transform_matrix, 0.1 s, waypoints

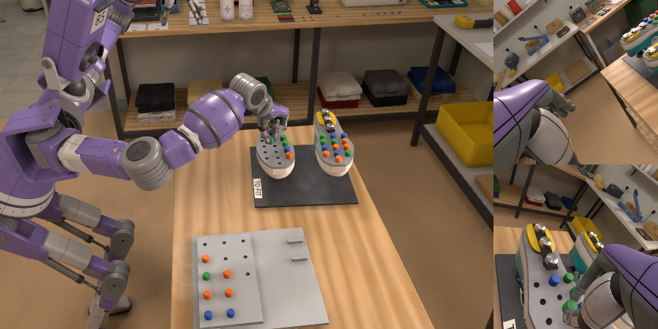R 657 -143 194, 2 2 -100, 74 67 3, 5, tips 15 33 124, 16 60 125, 7 45 63, -10 43 56. L 422 331 358, 0 0 -100, -100 0 0, 96, tips 15 12 123, 21 -106 124, 4 -106 125, -13 -107 122. Base. Camera 494 -1205 911, 7 79 -60, 100 -10 -1
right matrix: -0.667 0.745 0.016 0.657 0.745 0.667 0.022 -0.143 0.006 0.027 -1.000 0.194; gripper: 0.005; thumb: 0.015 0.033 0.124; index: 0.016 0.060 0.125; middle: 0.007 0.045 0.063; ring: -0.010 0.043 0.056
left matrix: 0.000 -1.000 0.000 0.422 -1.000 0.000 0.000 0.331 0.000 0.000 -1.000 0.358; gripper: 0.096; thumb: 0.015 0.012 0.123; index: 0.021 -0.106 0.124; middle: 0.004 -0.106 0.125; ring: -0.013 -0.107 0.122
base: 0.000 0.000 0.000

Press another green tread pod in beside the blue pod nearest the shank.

right matrix: -0.666 0.745 0.023 0.671 0.746 0.666 0.027 -0.118 0.005 0.035 -0.999 0.186; gripper: 0.000; thumb: 0.016 0.044 0.120; index: 0.018 0.049 0.122; middle: 0.007 0.044 0.064; ring: -0.010 0.042 0.056
left matrix: 0.000 -1.000 0.000 0.422 -1.000 0.000 -0.001 0.330 0.001 0.000 -1.000 0.358
